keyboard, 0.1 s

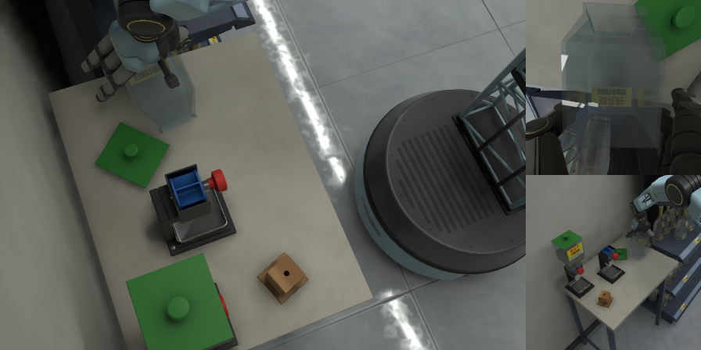R -149 978 558, -13 97 20, -88 -2 -48, 106, tips 0 -68 176, 30 104 173, 0 61 178, -30 108 170. Camera 1075, 7 94 32, 100 -8 0

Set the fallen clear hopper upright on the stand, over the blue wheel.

> d5 r9 s5 x15
